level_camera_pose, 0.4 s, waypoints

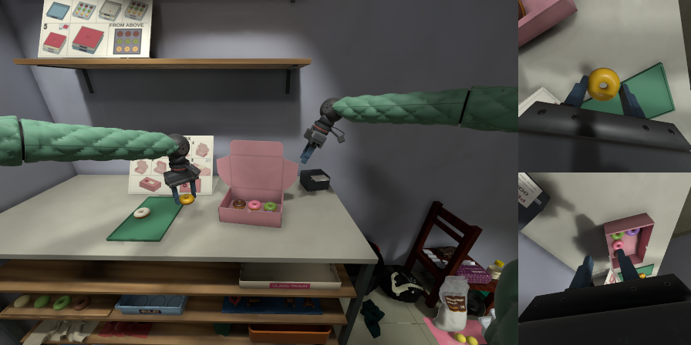R 184 280 742, -41 91 3, -13 -3 -99, 44. L -286 407 640, 0 100 0, -72 0 -70, 55. Base. Camera 509, 0 42 91, 100 0 0
R546570435459591503487497401044 L428602410500600500428500430055 B500500500

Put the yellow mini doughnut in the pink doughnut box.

L458600416500600500424500436055
